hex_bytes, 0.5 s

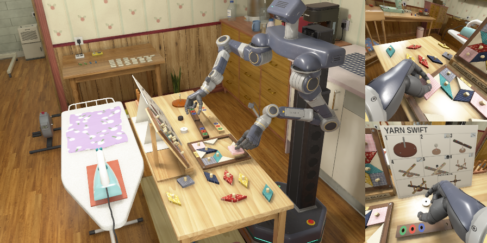R -3 888 1787, -13 82 -56, -98 0 22, 31, tips 15 15 124, 15 78 125, 6 43 74, -10 40 66, -22 39 59. L 201 930 1472, -72 68 12, 13 -4 99, 2, tips 15 -34 124, 16 -57 125, 6 -45 63, -10 -43 56, -22 -41 51. Base. Camera 1010, -3 47 88, 100 7 0

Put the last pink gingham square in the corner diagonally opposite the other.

7DF81D7E37F67F1819AD48008008008008008008008008008008008008008008007358DF86C7DF820812FFF800800800800800800800800800800800800800800800800800800
